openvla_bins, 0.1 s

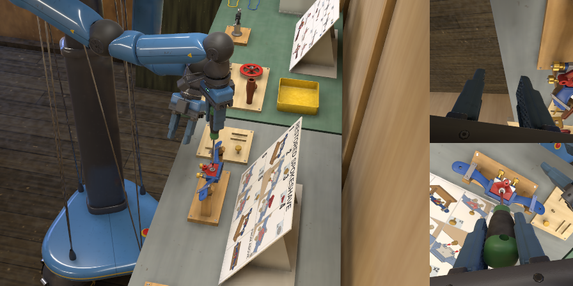R 0 -59 1399, -4 76 65, -46 -59 66, 34. L -105 -17 1543, -27 94 22, 88 34 -33, 42. Base. Camera 1157, 4 -76 -65

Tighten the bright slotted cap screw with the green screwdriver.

128 129 129 128 130 130 0 128 128 128 128 128 128 113 128 128 128
